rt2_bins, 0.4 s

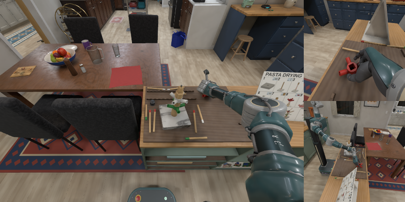R 731 -417 54, 56 -3 -83, -7 -100 -1, 37, tips 15 11 125, 15 82 126, 6 44 75, -10 40 66, -22 39 59. Base. Head 0 50. Camera 132 -5 667, 64 0 -77, 0 -100 0

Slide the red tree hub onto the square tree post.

0 129 127 121 128 128 128 156 128 128 128 128 128 128 128 128 128 128 128 128 128 128 128 128 128 128 128 128
